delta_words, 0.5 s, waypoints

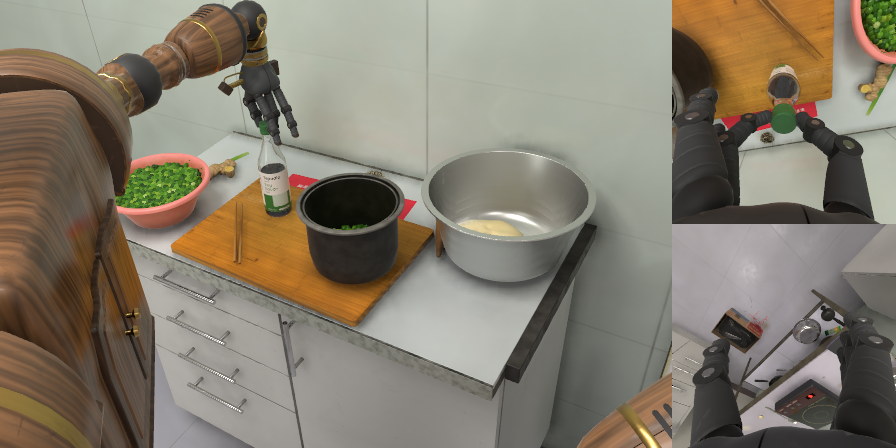R 350 641 331, 0 100 0, -21 0 98, 126, tips 0 -75 145, 23 74 147, 0 74 147, -23 74 147. L -211 658 1316, 0 100 1, -65 -1 76, 24, tips 0 22 144, 23 -79 145, 0 -20 145, -23 -80 145. Camera 915, -5 58 81, 100 8 0

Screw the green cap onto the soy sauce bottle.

R away 3 tipaway 0 L down 10 away 3 cw 40 close 15t500479491i500500500m500534484r500500500
